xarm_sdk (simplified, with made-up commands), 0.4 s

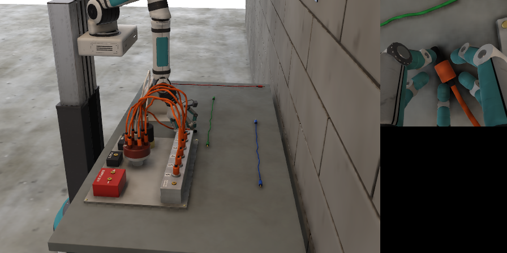R 462 -172 16, 43 16 -89, -83 -31 -46, 43, tips 0 -29 147, 27 -9 147, 18 24 147, -17 24 147, -28 -9 147. Base. Camera 636 -1882 832, -9 90 -42, 100 10 0
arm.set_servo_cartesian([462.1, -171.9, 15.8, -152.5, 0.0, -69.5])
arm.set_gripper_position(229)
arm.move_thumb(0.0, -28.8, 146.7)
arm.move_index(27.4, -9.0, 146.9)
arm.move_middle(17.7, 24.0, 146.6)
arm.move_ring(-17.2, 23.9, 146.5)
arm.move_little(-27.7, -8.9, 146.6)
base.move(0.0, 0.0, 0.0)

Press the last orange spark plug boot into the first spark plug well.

arm.set_servo_cartesian([458.0, -173.9, 14.2, -152.5, 0.0, -69.6])
arm.set_gripper_position(146)
arm.move_thumb(0.0, -20.5, 146.7)
arm.move_index(19.3, -5.8, 146.9)
arm.move_middle(12.8, 17.4, 146.7)
arm.move_ring(-12.4, 17.3, 146.6)
arm.move_little(-19.8, -6.9, 146.7)
